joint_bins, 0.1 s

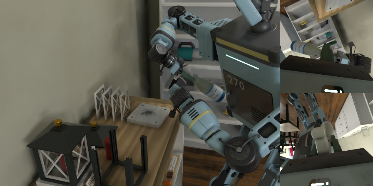R joints 13 103 -10 137 138 -88 65, 150 -307 240, -69 39 -61, -49 -87 0, 33. L joints 71 1 -75 99 95 -50 98, 252 -237 206, -46 -81 -37, 56 -59 59, 0. Torso joints 469. Base. Camera 847 730 783, -34 -83 -45, -92 40 -5

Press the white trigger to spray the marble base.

127 128 129 128 128 128 129 0 115 124 128 122 132 136 116 0 128 128 128 128
